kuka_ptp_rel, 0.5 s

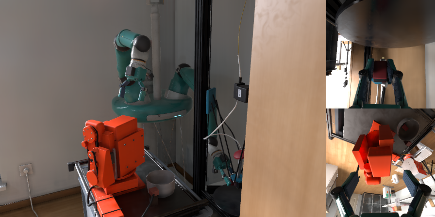R joints 1 38 57 -40 75 64, 625 -370 1034, 19 -33 -93, 87 49 0, 96. L joints -1 100 49 16 -30 -32, 764 65 606, 87 -6 -50, 7 100 0, 30. Torso joints 498. Camera 1694 -723 1335, -87 40 -29, 43 90 -2

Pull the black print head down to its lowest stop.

R: PTP_REL {A1 0.01, A2 0.31, A3 -0.45, A4 0.02, A5 0.16, A6 -0.11}
L: PTP_REL {A1 1.31, A2 8.71, A3 -13.69, A4 0.16, A5 5.06, A6 -1.37}
L: GRIP(0.0)
